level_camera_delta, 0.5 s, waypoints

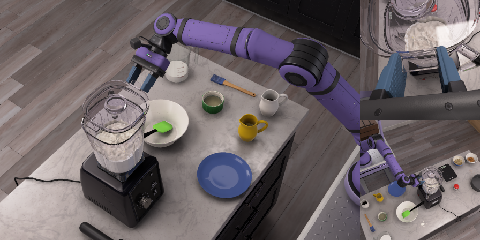R -131 1097 1043, -49 55 -68, -81 1 59, 43. Camera 1574, -1 77 64, 100 1 0

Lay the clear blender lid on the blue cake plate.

R670504549497515503490
